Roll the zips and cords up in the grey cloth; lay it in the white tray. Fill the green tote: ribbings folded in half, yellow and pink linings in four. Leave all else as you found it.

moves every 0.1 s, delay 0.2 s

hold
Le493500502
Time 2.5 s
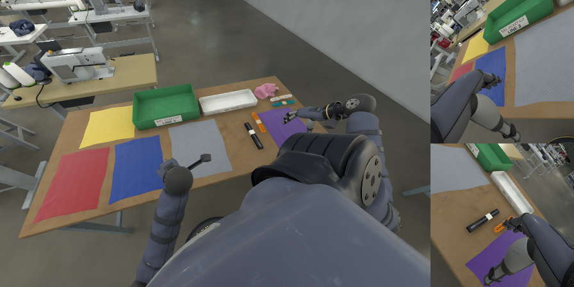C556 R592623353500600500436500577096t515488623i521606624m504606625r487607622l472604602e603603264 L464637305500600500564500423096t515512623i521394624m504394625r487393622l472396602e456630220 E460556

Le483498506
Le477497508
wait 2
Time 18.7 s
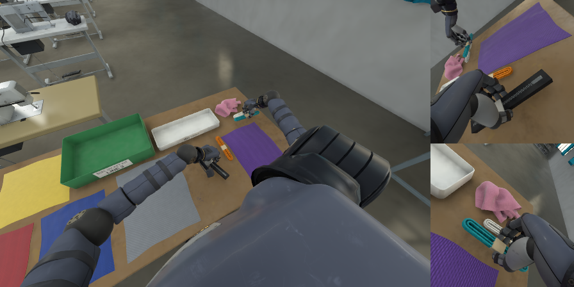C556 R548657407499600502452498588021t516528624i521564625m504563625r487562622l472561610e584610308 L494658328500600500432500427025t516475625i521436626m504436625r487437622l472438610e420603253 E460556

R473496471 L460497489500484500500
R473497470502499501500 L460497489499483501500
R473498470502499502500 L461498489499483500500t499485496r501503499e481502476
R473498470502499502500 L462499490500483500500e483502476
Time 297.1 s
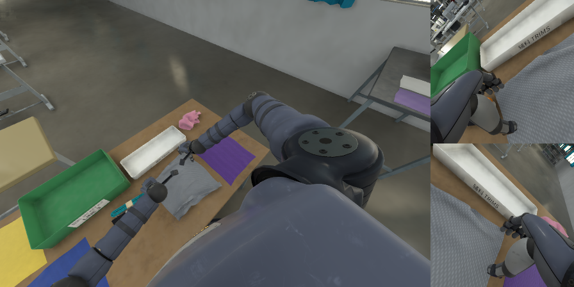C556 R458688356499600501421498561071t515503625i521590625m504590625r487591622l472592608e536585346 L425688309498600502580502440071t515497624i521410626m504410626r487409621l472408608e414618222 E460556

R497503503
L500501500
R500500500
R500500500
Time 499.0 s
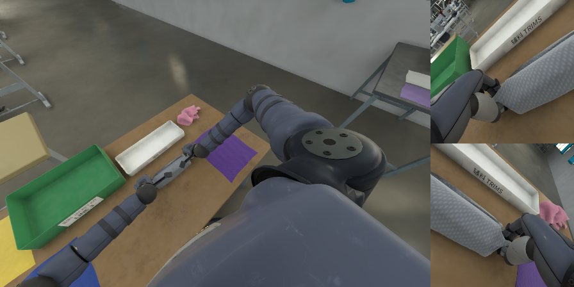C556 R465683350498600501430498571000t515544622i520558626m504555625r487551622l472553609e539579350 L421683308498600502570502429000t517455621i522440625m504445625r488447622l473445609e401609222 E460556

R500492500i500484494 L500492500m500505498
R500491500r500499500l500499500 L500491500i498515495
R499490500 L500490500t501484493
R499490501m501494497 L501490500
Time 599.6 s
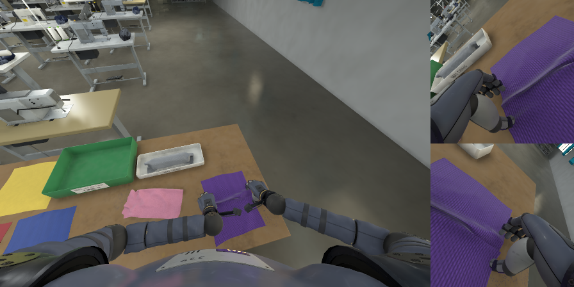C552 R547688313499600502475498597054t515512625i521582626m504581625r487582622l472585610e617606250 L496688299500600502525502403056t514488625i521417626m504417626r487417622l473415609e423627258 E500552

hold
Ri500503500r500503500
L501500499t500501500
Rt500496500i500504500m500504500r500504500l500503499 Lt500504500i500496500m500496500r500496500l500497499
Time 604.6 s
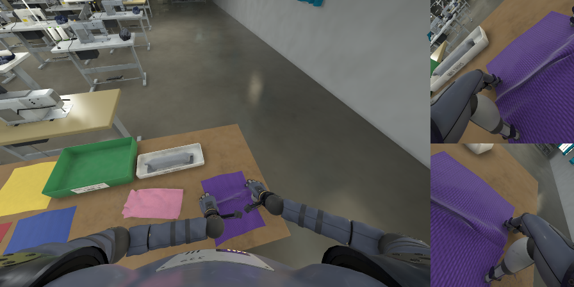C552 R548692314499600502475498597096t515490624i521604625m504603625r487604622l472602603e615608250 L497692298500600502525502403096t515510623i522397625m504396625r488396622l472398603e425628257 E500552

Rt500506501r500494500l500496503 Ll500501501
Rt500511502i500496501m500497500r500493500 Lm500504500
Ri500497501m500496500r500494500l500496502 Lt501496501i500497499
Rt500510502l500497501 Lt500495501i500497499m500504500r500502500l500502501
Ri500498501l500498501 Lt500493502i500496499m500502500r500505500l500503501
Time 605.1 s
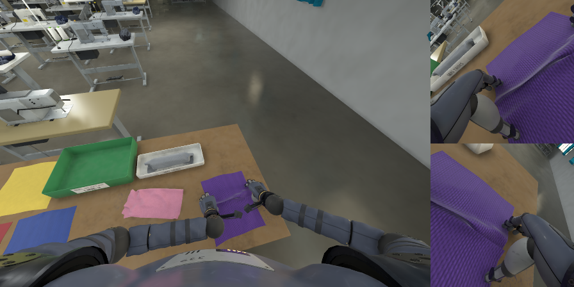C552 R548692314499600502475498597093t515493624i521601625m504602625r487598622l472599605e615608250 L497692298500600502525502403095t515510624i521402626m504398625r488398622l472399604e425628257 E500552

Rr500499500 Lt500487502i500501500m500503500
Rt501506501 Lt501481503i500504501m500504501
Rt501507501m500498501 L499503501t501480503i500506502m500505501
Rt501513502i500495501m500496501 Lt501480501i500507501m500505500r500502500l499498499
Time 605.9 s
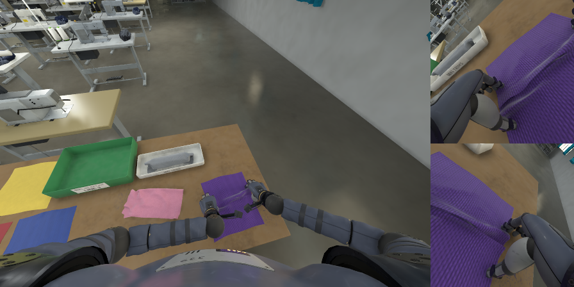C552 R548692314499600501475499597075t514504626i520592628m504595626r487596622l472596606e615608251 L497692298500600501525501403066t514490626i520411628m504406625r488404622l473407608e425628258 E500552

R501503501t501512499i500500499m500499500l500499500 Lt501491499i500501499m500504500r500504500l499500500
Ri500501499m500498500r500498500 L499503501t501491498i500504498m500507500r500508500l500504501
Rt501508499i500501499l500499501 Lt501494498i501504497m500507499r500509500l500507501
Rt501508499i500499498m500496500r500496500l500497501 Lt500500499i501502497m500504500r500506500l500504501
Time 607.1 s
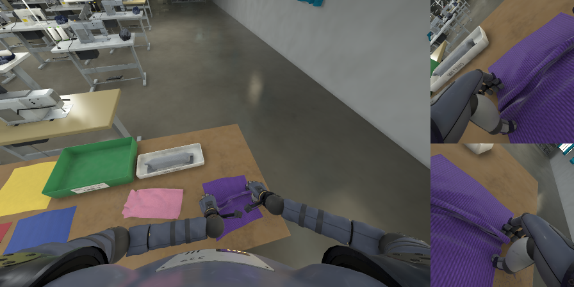C552 R548692314499600501475499597041t515522624i521578625m504579625r487577622l473578609e615608250 L497692298500600502525502403073t515499624i521411625m504411625r488411622l473409609e425628257 E500552

Rt500490501i500506500m500506500r500507500l500508501 Lt500483501i500507500m500504500l500504500
Rt500485501i500509500m500509500r500512500l500510500 Lt501475500i500510500m500505500l499501499
Rt500484500i500508500m500508500r500511500l500510499 L499503501i500508500m500505500r500503500l499500499
Rt500485500 Lt501487499i500506500m500505500r500505500l499502498
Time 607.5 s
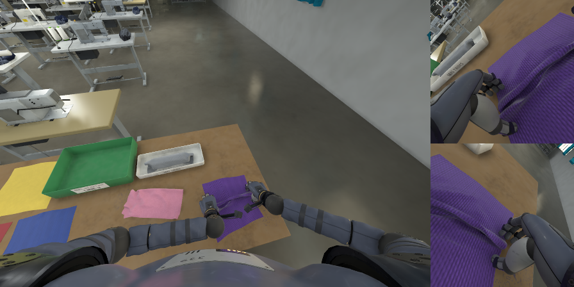C552 R548692314499600502475498597047t515519624i521581625m504581625r487579622l473582610e615608250 L497692298500600502525501403064t514494625i521416625m504413625r488416622l474417611e425628257 E500552

Rt500488499 Lt501494499i500506500m500507500r500509500l499506498
Rt500491500 L499502501m500507500r500510500l499507498
Rt500499500i500498500m500498500r500498500l500498500 Lt500499500l499505499
Rt500507500m500499500r500494500l500494500 Lt500502500i500499500m500501500r500501500l499500500
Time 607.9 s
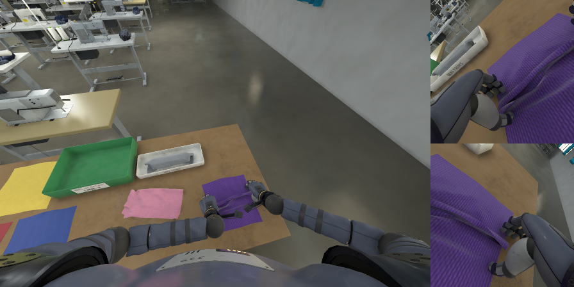C552 R548692314499600501475499597068t515505624i521587625m504587625r487588622l473590609e615608250 L497692298500600501525501403042t515479624i521425625m504420625r488423622l473422610e425628257 E500552

Rt501516500i500494500m500497500 Lt500508501i500493500m500495500r500493500l500494501
R501503500t501522499i499492500m500496500 Lt500512501i500489500m500492500r500488500l501491500
Rr500498500l500499500 Lt500513501i500490500m500492500r500489500l500489500
R501504501t501512499i500495500m500495500r500496500l500496500 Lt500513500
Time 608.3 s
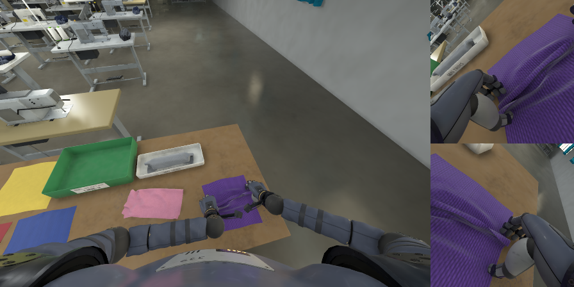C552 R548692314499600501475499597061t515509624i521583625m504586625r487583622l473584609e615608250 L497692298500600502525502403044t515480624i521423625m504421625r488423622l472421610e425628257 E500552

Ri500496500m500495500r500493500l500493500 Lt500511500m500498500
Rt500501501m500495500r500493500l500493500 L499502500
R500504500t500500501r500494500l500495500 Lt500501500i500502500m500502500r500502500l500502500
Rt500497501i500501500m500499500r500499500l499500500 Lt500493500m500501500r500505500l500506500
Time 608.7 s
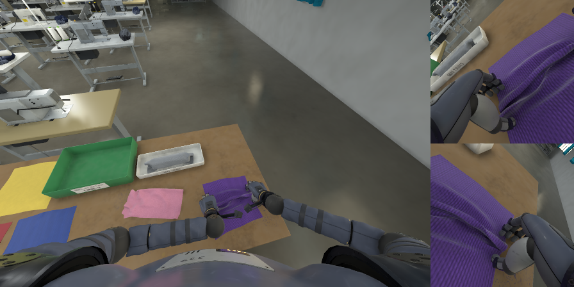C552 R548692314499600501475498597041t516522623i521577625m504580625r487577622l473579609e615608250 L497692298500600502525502403063t515493625i521415625m504415625r488414622l472412610e425628257 E500552

Rt500492501i500505500m500503500r500505500l499506500 Lt501485499i500505500m500502500
R501504500t500489501i500507500m500505501r500510500l500507500 L500503501t501478498i500508500m500504500
Rt500488501l501505500 Lt501480498i500508500r500502500
Rt500487500m500503500l501504500 L499502501t501488499m500505500r500505500l500504500
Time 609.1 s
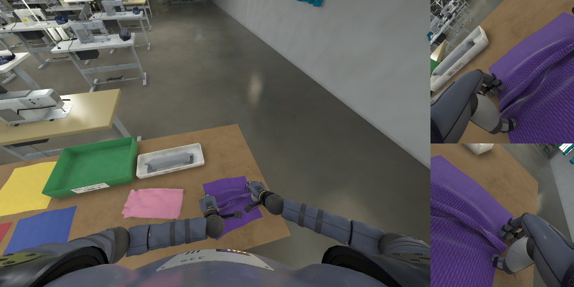C552 R548692314499600501475498597043t515521624i521579626m504579625r487577622l472580609e615608250 L497692298500600501525501403055t515487624i521418625m504416625r488419622l472418610e425628257 E500552

Rt500488500l500503500 Lt500497500i500505500m500506500r500507500l500507500
Rt500489500 Lt500502501r500508500l500508500
Rt500491500m500501500 Lm500504500r500506500l500506500
Rt500492500 Lm500503500r500505500l500504500
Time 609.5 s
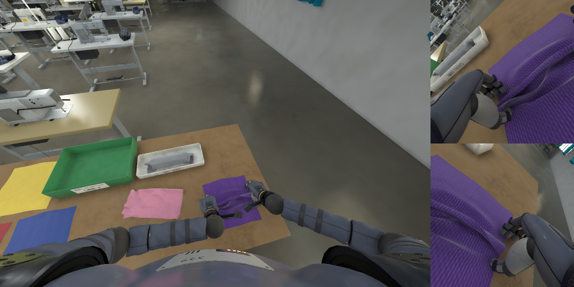C552 R548692314499600501475498597056t515512624i521583625m504583625r487583622l473585609e615608250 L497692298500600502525502403035t516473623i521425626m504422625r488424622l472423610e425628257 E500552

Rt500499500i500499500m500498500r500498500l500498500 Lt499503501l500503500
Rt500507500i500498500m500499500r500494500l500494500 L500501500t499505501i500499500m500500501r500499500l500499500
Rt501514500i500495500m500497500 Lt499510501i500496500m500496500r500493500l500493500
Rt501520498i500492499m500496499 Lt499513501i500493500m500494500r500489500l500490500
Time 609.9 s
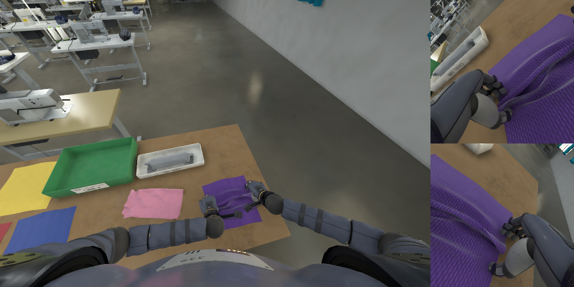C552 R548692314499600501475499597060t515507624i521582625m504583625r487583622l473584609e615608250 L497692298500600502525502403032t516473624i521426626m504426625r488430622l472428610e425628257 E500552

R501503500t501518499r500498500 Lt500513501i500493500m500494500r500490500l500491500
Rt501511499m500496500r500496500l500497500 Lt500511500m500496500l500494499
Rt500503500i500497500m500496500r500494500l500494500 Lt501510500
Rt500499501r500494500
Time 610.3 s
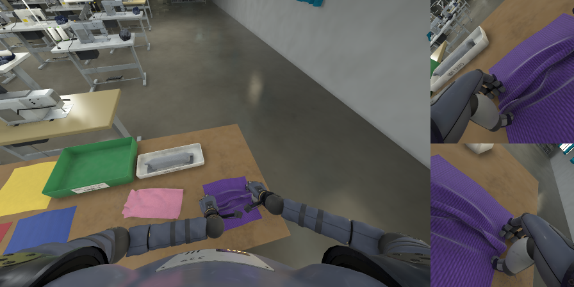C552 R548692314499600501475499597038t515524623i521575625m504579624r487577622l473580609e615608250 L497692298500600502525502403049t515484624i521420626m504420625r488419622l472418610e425628257 E500552

Rl500496500 Lt500502500i500502500m500502500r500502500l500502500
Rt500497501i500501501m500500501r500500499l499500500 Lt500493500m500501500r500506500l500506500
Rt500493501i500504501m500502501r500505500l499505500 Lt500486499i500505499m500503499
Rt500490501i500506501m500504501r500508500l500507500 Lt501481498i500507499m500503499
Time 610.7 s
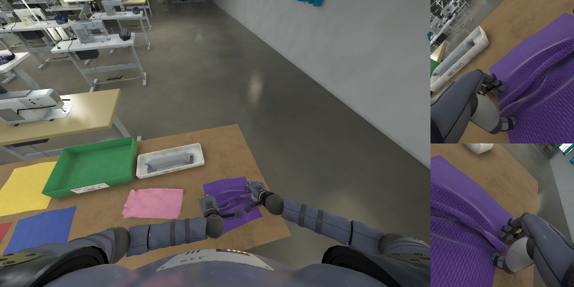C552 R548692314499600501475498597035t515524623i521573625m504575625r487571622l473574609e615608250 L497692298500600502525502403055t515489624i521420626m504420625r488420622l473418609e425628257 E500552

Ri500505500r500507500l500507500 Lt501486498r500502500l500502500
Rt499490501m500503500 Lt500494499m500503500r500503500l500503500
R501504499t499490501m500502500r500502500 Lm500503500r500504500l500504500
Rt499491501 Lt500503501r500504500l500504500
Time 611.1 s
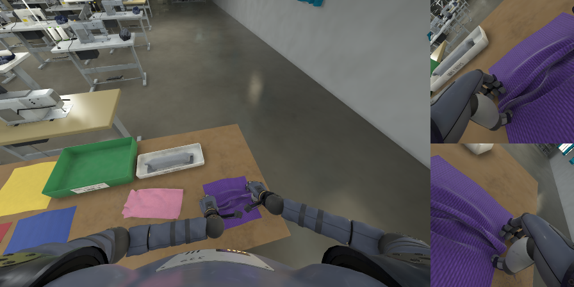C552 R548692314499600502475498597044t515520624i521579626m504579625r487579622l472581609e615608250 L497692298500600502525502403034t516473623i521426625m504422624r488424622l473422609e425628257 E500552

Rt499491500 L500501500r500503500l500503500
Rt500492500 Lt500504502i500500501m500501501r500503500l500502500
Rm500499500
Rt500494500 Ll500501500
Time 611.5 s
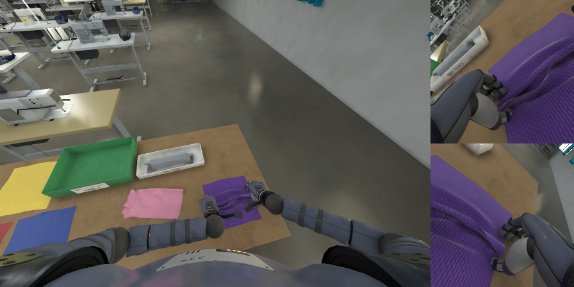C552 R548692314499600501475498597050t515514624i521579626m504580625r487580622l472582609e615608250 L497692298500600502525502403033t516473623i521427625m504425624r488429622l473427609e425628257 E500552

Lt500503500i500501500m500502500r500502500l500503500
Ri500501500m499500500 Lt500502500
Rt500496501 Lt500503500m500502500r500501500l500501500
R501503498t500495501i500502500m500503500r500503500l500503500 L500501499t500505501i500499500m500499500r500496500l500496500
L500500498t500507501i500498500r500493500l500493500
R501503497t501494500i500504500m500504500r500504500l500503500 L501500498t500507501i500497500m500498500r500493500l500493500
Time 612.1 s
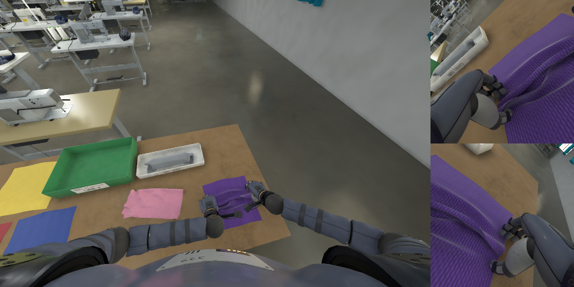C552 R548692314499600501475499597053t515511624i521580626m503579625r487580622l472582609e615608250 L497692298500600502525502403033t515474624i521427625m504427625r488432622l473430609e425628257 E500552

R502503496t501494500l500502500 L501501497t500509500i500496500m500497500r500494500l500494500
R502503496t501493500i500504500m500503500r500504500l501501500 L501501497i500498500m500498500l500497500
R501503497l501501500 L501500497t500511500i500496500m500496500r500495500l500496500
R501503497t500493499i500504500m500504500r500504500l500502500 L501500497r500497500
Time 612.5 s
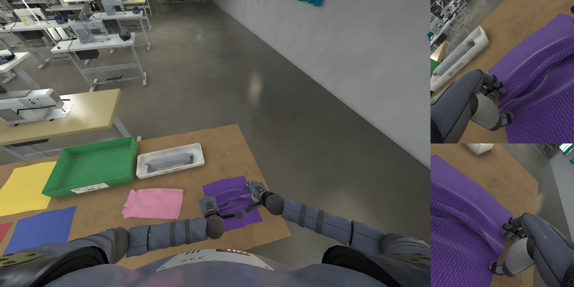C552 R548692313499600501475499597061t515508625i521584626m504584625r487584622l472586609e616607249 L497692297500600502525502403043t515481624i521424625m504424625r488424622l473421609e425628256 E500552

R501503497m500503500l500502500 L501500497t500510500i500495500m500495500r500495500l500496500
R501503496t501494499i500504500m500504500r500504500l499505499 L501500497l500497500
R501502497m500503500 L501501497t500508500i500495500m500495500r500495500l500497501
R501502497t501495500i500504500m500505500r500504500l500505499 L501501497i500496500m500496500r500496500l500495500
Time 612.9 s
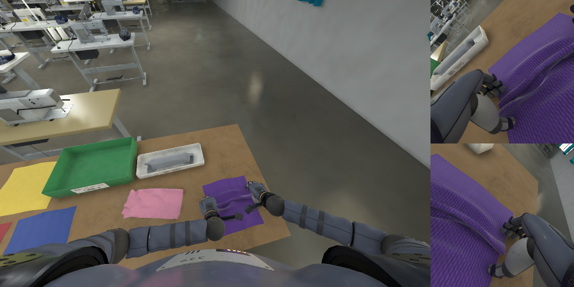C552 R548692312499600501475499597070t515502624i521588626m504587625r487588622l473588609e616607249 L497692296500600502525502403057t515492624i521420625m504419625r488419622l473417609e425629256 E500552

R501502497t500497500m500504500l500502499 L501500497i500495500m500495500r500495500l500495500
R501502497t500496500i500504500m500506500r500503500l500503499 L501501497t500503500i500495500m500495500r500495500l500498500
R501502497m500505500 L501501497t500503500i500495500m500495500r500495500l500499500
R500502497t500497500i500503500m500506500r500504500l499505498 L501501497t500504500i500495500m500495500r500495500l500496499
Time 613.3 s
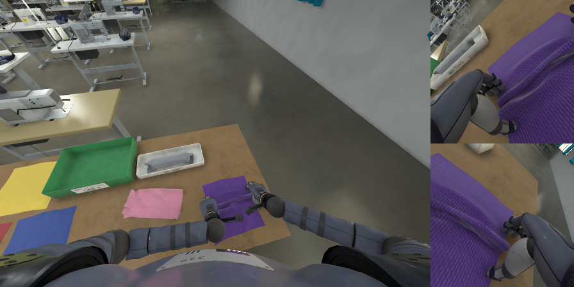C552 R549692311499600501475498597079t516498624i521592626m504592625r487592622l473592608e616607248 L498692295500600502525502403068t515497624i521414625m504414625r488413622l473411609e426629255 E500552

R500502497i500502500m501505500 L501501497t500505500i500496500m500495500r500496500l500494498
R501502497t500497500i500504500m501506500r500504500l500503498 L501501497t500505499i500496500m500495500r500496500l500494498
R501502497t500498500i500503500 L501501497t500505499i500496500m500494500r500496500l500496498
Rt500497500i500504500m500505500r500504500l500505498 L501501498t501505499i500495500m500493500r500495500l499496498
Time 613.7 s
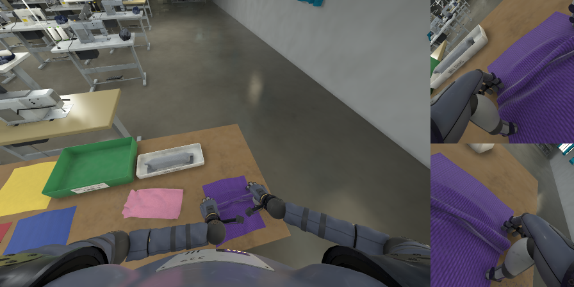C552 R549692310499600502475498597087t515495624i521595626m504598625r487596622l472595607e616607247 L498692293500600502525502403078t515502624i521408625m504408625r488408622l473407608e426629254 E500552

R501502498 L501501498t501505500i500496500m500493500
R501502497t500496500i500503500m500504501r500504500l499506497 L500501498i500497500m500494500r500497500l499495498
R501502497 L500501497t500505500i500497500m500493500r500496500l499494497
R501502497t500496498i500503499m499503500r500503500l499504498 L501501497i500496500m500494500r500496500l499494497
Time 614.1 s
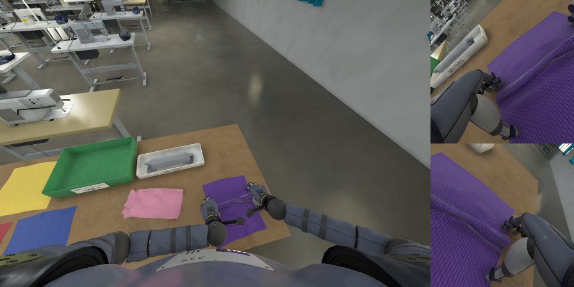C552 R549692309499600502475498597096t515491624i521600626m505604625r487600622l473598605e617607246 L498692292500600502525502403092t515508624i521402625m504400625r488402622l473405607e426629254 E500552

R501503497t500498499 L501501497t500504499i500496500m500494500r500495500l500495497
R501502497t501496499i500503499m499503500r500504500l499505497 L501502497t500504498i500496499m500494499r500495499l499494497
R501502497t501497499 L501501497t500504498i500497499m500495499
Rm500501500l500502499 L501501497
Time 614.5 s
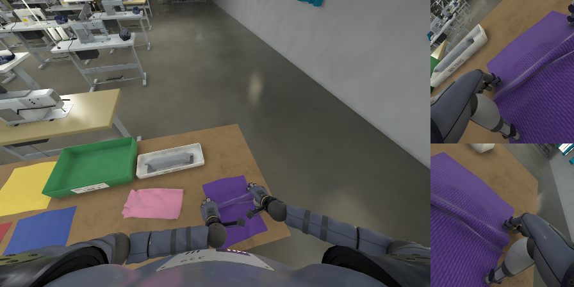C552 R549692308499600502475498597096t515488623i521603625m504607625r487603622l472602604e617607246 L499692291500600502525502403096t515512623i521398625m504394625r488398622l473402605e426630253 E500552

R501502498t500500499m500499500 Lm500501500r500499500l500498499
Rt500501500m500497500 Lt500498501i500496499m500504501
Rt500503500 L500501500t500497502
R500502500t501505502m500495501 Lm500504501
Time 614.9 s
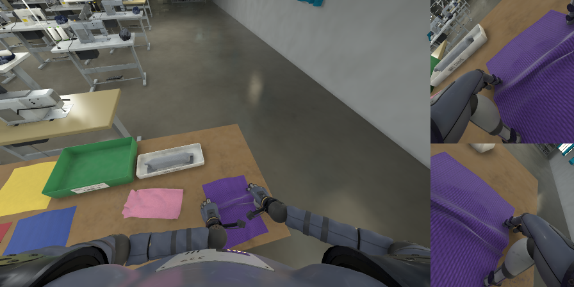C552 R550693308499600502475498597096t515486622i521605624m504610625r487606622l472603603e617607245 L499692290500600502525502403096t515515621i521397625m504391624r487394621l472396603e426630252 E500552

Rt501506502 Lt500496501i500499500
Rt501507502m500495501 Lt500496501i500501500m500504501
Rm500495501
Rt500504501m500495501 Lt500497501
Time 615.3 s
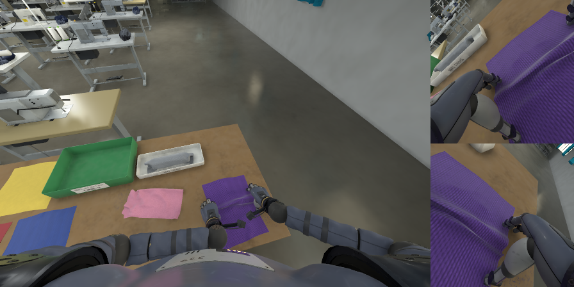C552 R550693308499600502475498597096t515489623i521605624m504608625r487606622l472604603e617607245 L499692290500600502525502403096t515512623i521394624m504393625r487394621l472396603e426630253 E500552

Rt500502500 Lt500496501
Li500496499m500503501
Rm500496501 Lt501496501i500495499
Rt500502501
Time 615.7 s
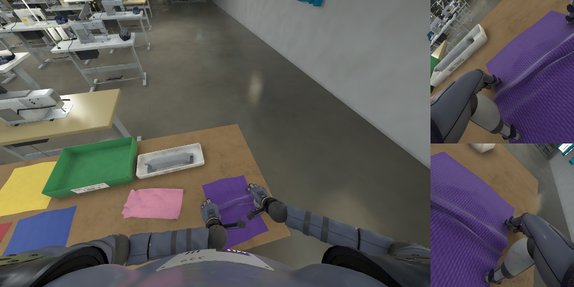C552 R550692308499600502475498597096t515491623i521605624m504606625r487606622l472604603e617607245 L499692290500600502525502403096t515510623i521399626m504394625r487394621l472396603e426630253 E500552

Rt500503501 Li500498499m501503500
Lt501497500
Lm501503500
Rt500502500
Lm500502500
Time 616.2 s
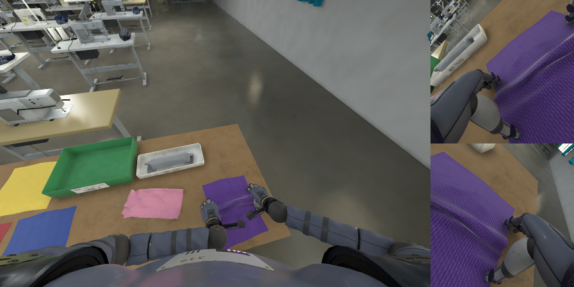C552 R550692308499600502475498597096t515491623i521605624m504605625r487606622l472604603e617607245 L499692290500600502525502403096t516508623i521395624m505395625r487394621l472396603e427630253 E500552

Lt500499500
Rm501497501
Rt501502501 Lm499501501
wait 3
Rt500502500 Lm500500501
Rm500497500 Lt501498501
Rt500501500
Rt500502500 Lm499499500
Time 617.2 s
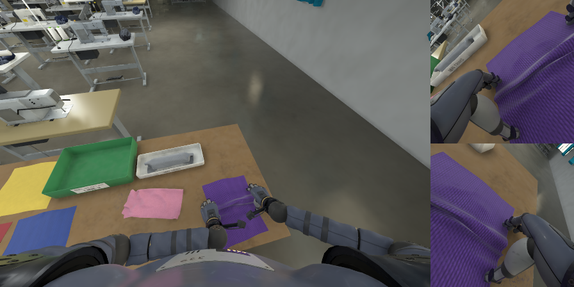C552 R550692308499600502475498597096t516492623i521605624m504605625r487606622l472604603e617607245 L499692290499600502525503403096t515508623i521395624m504396626r487394621l472396603e426630253 E500552

Lt500499500
Rt500502501m500498501
Rt500502501
Rm500499501 Lm500500499
hold
Lt501499500
Rt500501500
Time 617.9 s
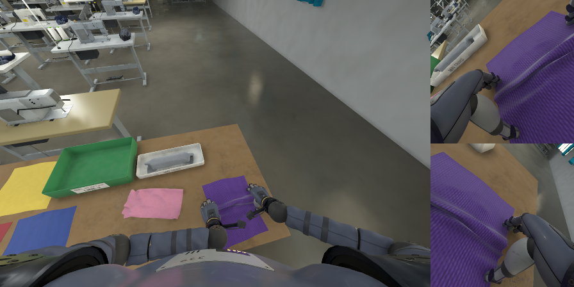C552 R549692308499600502475498597096t515492623i521605624m504604626r487606622l472604603e617607245 L499692290500600502525502403096t515508623i521395624m504395625r487394621l472396603e427630253 E500552

hold
Lt501499500
Rm499500500 Lm500500501
Rm499500500
Rm500501500
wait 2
Lm500499500
hold
Rt501501500
Lt500499501
hold
Rm500501500
hold
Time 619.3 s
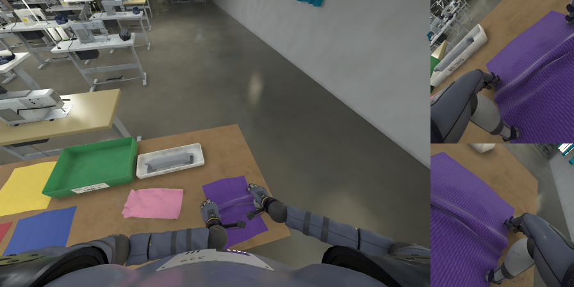C552 R549692308499600502475498597096t515492623i521605624m504605625r487606622l472604603e617607245 L499692290500600502525502403096t516507623i521395624m504394625r487394621l472396603e426630253 E500552

hold
Lm500500501
hold
hold
Lm500501500
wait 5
Rm500500501
hold
hold
hold
hold
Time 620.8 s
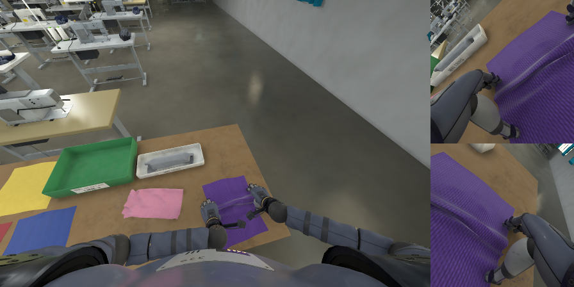C552 R550692308499600502475498597096t516492623i521605624m504605625r487606622l472604603e617607245 L499692290500600502525502403096t516507624i521395624m504395625r487394621l472396603e426630253 E500552

hold
hold
hold
Lm501501500
hold
Rm501500500
Lt499500500m500501500
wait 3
Rm500500499
hold
hold
R500498499501500500500t500505502i500496501m499496500r501495500l500497502 L499498500501500500500
R500493499502500500500t500506503i500493501m500494501r501496500 L499494500502500501500t500496501i500503501m500504500r500503500l500502501
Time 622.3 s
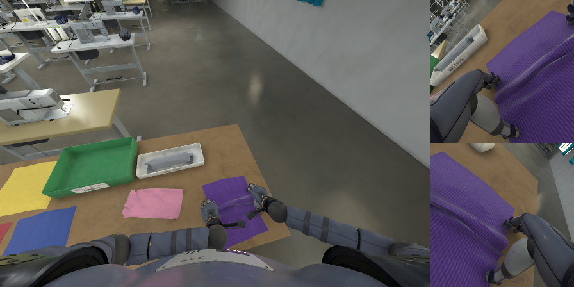C552 R550692308499600502475498597096t516492623i521605624m504605624r487606622l472604603e617607245 L499692290500600502525502403096t515508624i521395624m504395625r487394621l472396603e426630252 E500552

R500490500t499509502i500496501m500497501r500492500l500494503 L499491501
R500490500t499511501i500496501m500498501r500494500 L500491501t500497501i500506501m500504500r500504500l500502501
R500492499t499500499i500497500m500496500r500498500l500499501 L500493501t500495501i500505501m500501500r500507500l500505503
R500494500t500498499m500495500r500497500l500499500 L500495501t500501500m500503500r500503500l500502501
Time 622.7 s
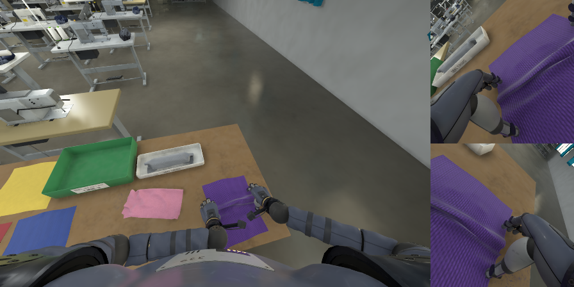C552 R550689307499600503475497597082t515503626i521598626m504601625r488598622l472598606e618605244 L499689290499600504525504403090t515504625i521399625m504399625r488398621l472399604e426630252 E500552

Ri500498499m500495500 L499497501m500502500
R500499500t500504500i500500501m500499500l500498501 Lr500499500
Rt500511501i500496501m500498500 L500500500
Rt500502500i500496500m500496500r500497500l500499500 Lt499497500i500503500m500504500r500503500l500499500
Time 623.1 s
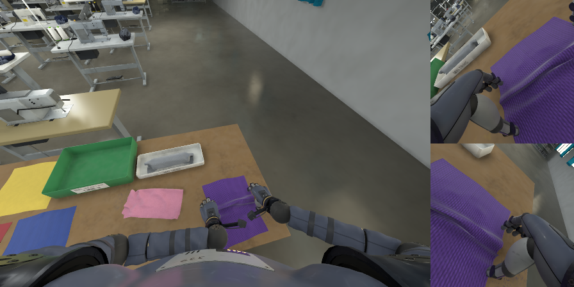C552 R550687307499600503475497597081t515500625i521596626m504596625r488596622l473595607e619605244 L498688290499600504525504403089t516505625i521401626m504401625r488401621l472401605e426629252 E500552

Ri500499499l500498501 Lt500495501i500502500m500502500l500503502
Ri500500499r500497500 L500500500t500497500i500502500m500503500r500503500l500499499
Rt500501500i500502500 Lt500495500i500502500m500502500l500503502
Rt500507500i500498500m500499500r500496500l500497501 Lt500490501i500505501m500503500r500504500l500504502
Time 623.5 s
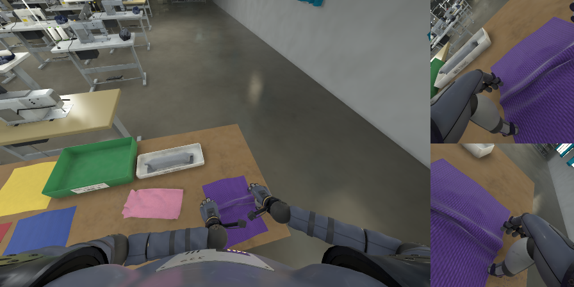C552 R550687307499600503475497597075t515503625i521593626m504592625r488593622l472594607e619605244 L499688290499600504525504403083t515501625i521404626m504404625r488403621l472402606e426629252 E500552

Rt500502500i500496500m500496500 Lt499500500i500501500m500501500l500503502
R500500499i500497500 L500500501t500495500i500503500m500503500l500503502
Rt500499500i500501500m500499500 Lt500503499i500499499
Rt500507500i500498500m500499500 Lt500499500
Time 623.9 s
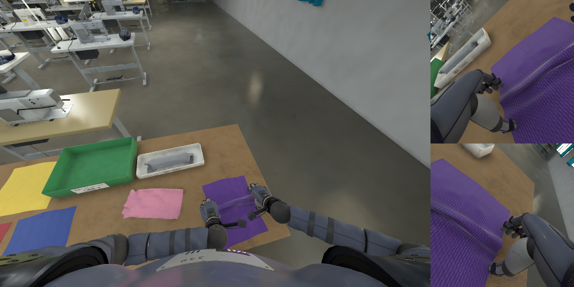C552 R550688307499600503475497597069t515506625i521590626m504589625r488589622l473591608e619605244 L499688291499600504525504403074t515496625i521408626m504407625r488407621l472405607e426629252 E500552

Rt500499500i500498500 Lt500491500i500505500m500504500
Rt500502500i500498500m500498500 Lt500502499i500501500m499500500
Rt500496500i500499500m499500500 Lm500499500
Rt500501500i500497500m500497500r500497500l500497501 Lt500504499i500499500m499500500r500503500l500503501
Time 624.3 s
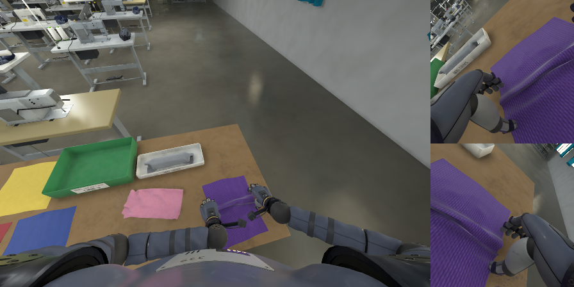C552 R550687307499600503475497597066t515507625i521589626m504588625r488589622l473591608e619605244 L499688291499600504525504403067t515491625i521410626m504410625r488407621l472406607e426629252 E500552

Ri500499500m500499500 L499500500t500495500i500503500m500503500
Rt500508500i500497500m500497500 Lt500498500i500503500m500503500r500503500
Rt500499500i501500500m500499500 Lt500496500i500501500m500501500
Rt500506500i500495500m500497500 Lt500502500i500501500m500501500l500502501
